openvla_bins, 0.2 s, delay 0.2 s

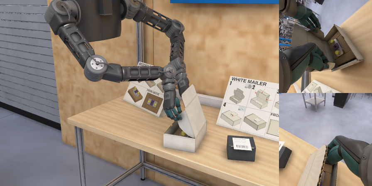R 195 116 1519, 48 82 32, -45 54 -71, 0, tips 15 39 124, 21 52 125, 4 53 125, -13 48 122. L 276 57 1701, 52 79 31, 15 -45 88, 0, tips 14 -39 125, 20 -53 125, 5 -54 125, -12 -52 121. Base. Camera 758, -2 -95 -31

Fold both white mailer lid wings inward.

123 133 131 117 128 114 0 128 128 128 128 128 128 128 128 128 128 128 128 124 134 134 124 139 115 0 128 128 128 128 128 128 128 128 128 128 127 128 128 128 128
